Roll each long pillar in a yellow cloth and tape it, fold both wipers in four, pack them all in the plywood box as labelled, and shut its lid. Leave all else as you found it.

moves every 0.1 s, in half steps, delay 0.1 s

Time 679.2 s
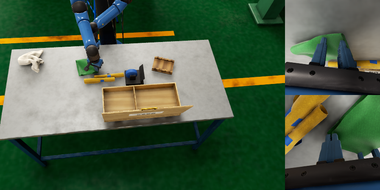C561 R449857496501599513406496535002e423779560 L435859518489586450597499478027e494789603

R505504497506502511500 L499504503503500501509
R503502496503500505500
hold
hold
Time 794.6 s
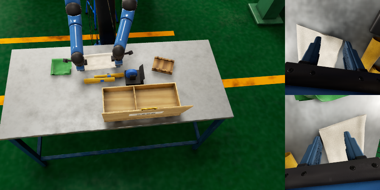C561 R421851499494593536484464592050e414778555 L483852510495596528517529406050e502774569

R499460514477500495500 L498458513485500497500
R499462514478500496500 L499460514486500499500
R499476510 L500478509490500499500
R499492503497500499500 L499494503
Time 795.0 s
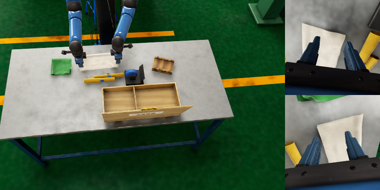C561 R421844502496598521483478596054e412785568 L483844512496598518517518403054e503781579

R501502497
hold
hold
hold
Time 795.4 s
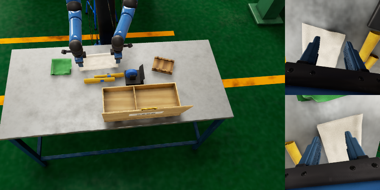C561 R421844501497598522483478596054e412785568 L483844512497598518517519403054e503781579

R500496504 L501498502
hold
hold
hold
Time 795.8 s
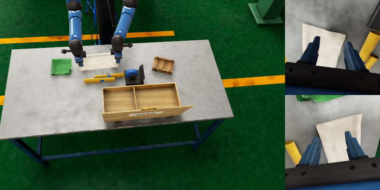C561 R421844502497598521483478596054e412785568 L483844512497598518517519403054e503781579

R504500503498508501500 L504494503498500501500
R508500507496516500505 L509486504495500503500
R513500511492526502500 L515478508491500505500
R517500514490532503509 L519472510488500504500
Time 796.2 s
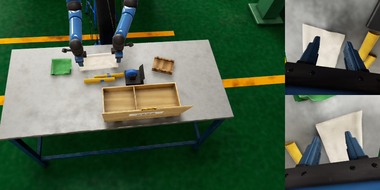C561 R423844503498598518495481598054e412786571 L485841512495599514517515403054e504783583

R518502516490534503500 L523470513488500504500
R518502513492534502513 L522472511488500504500
R518504513492534502500 L521472509489500506500
R517506511489534501504 L521472509489500506500
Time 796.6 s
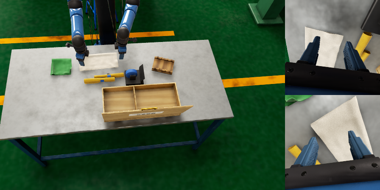C561 R427844506500599512521488597067e412788577 L490835515491599505517507402054e507786590

R518506513489536501500 L521474509488500504500
R520504512492536502503 L522474511488498504500
R520504512492534502500 L523472513487498505500
R520506512490534503500 L523472513488500507500
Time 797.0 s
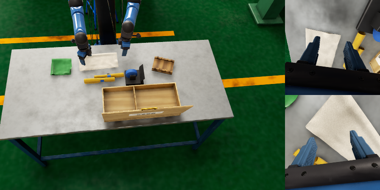C561 R431846508501600505546496589074e412790583 L495829517488599496517498402054e510789597

R520506512492534502500 L522474511489500506500
R523506513496534500500 L522474511488500504500
R525506513498536501500 L522474511489502506500
R529506516500536500503 L522474511489502508500
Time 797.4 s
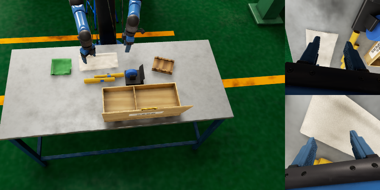C561 R436847511500600500568500573074e412791587 L500823520483598487517490402054e512790603

R532508517500536500500 L523476513489502508500
R532508517500536500500 L522476515489500508500
R532510517500536500500 L522474515489500508500
R531512515500536500500 L524474514488502507500
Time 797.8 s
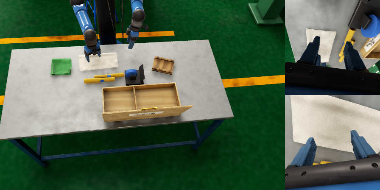C561 R443849515499600500586500551077e413791589 L505817523477595479517482403054e514792609

R527516513499536498500 L524476514488502507500
R521518509501536497500 L521478514490502507500
R515522508502536499500 L517480511492502507500
R511524503500532500500 L514486509493502504500
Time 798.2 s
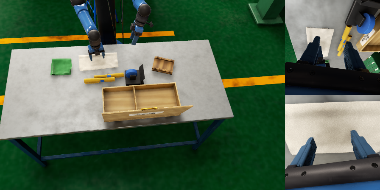C561 R448853517500600501597500526077e414791589 L509812526471591471517475405054e514792614

R505532502500520500500 L507494505496500502500
R501536502
R500524500
R500508500
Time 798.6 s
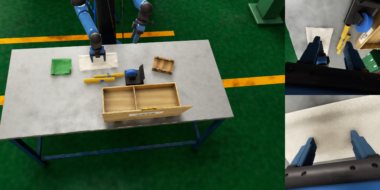C561 R449860517500600501599500517077e414791588 L510812526470591470517474405054e514792615

hold
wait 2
R500502500
R500504500
R500504500
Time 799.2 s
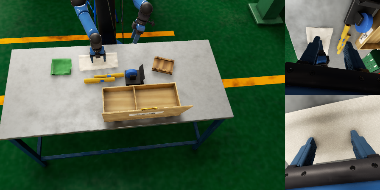C561 R449860517500600501599500517077e414791588 L510812526471591470517474405054e514792615

R500502500
R500502500500500500497
hold
hold
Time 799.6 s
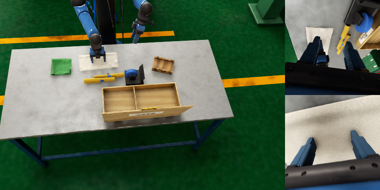C561 R449861517500600501599500517077e414791588 L510812526471591470517474405054e514792615

hold
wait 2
R499502503500496500500
R498502505500492500503
R499500510500486500500
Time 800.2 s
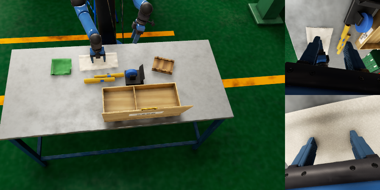C561 R449861517500600501598500519074e414791589 L510812526471591470517474405054e514792615

R498502513500482500500
R497502511500482500497
R497502511500482500500
R497504511500480500500
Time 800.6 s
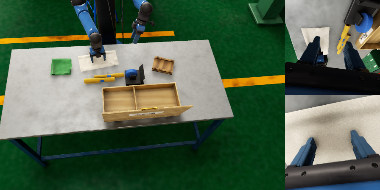C561 R448861520500600500595500531077e413791591 L510812526471591470517474405054e514792615

R497504511500480500490
R494502510500482500500
R494504510502482499510
R493504508502480499500
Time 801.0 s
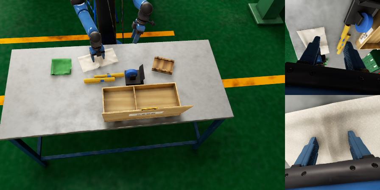C561 R447861522500600500589500545066e412792593 L510812526471591470517474405054e514792615

R493504508500480500500
R493504508500480500500
R493504508501482502500
R490504507501482502500
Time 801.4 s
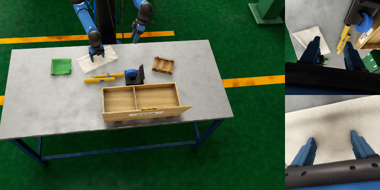C561 R446861523500600500582500558076e411792595 L510812527471591470517474405054e514792615

R490504507502480499500
R490502507502480499500
R490504507500482500500
R488504507500482500500
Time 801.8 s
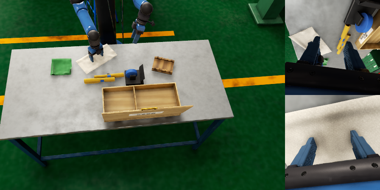C561 R445861525500600500573500569076e410792596 L510812526471591470517474405054e514792615

R488504507500480500500
R488504507501480502500
R488504507501482502500
R487504505502482499500
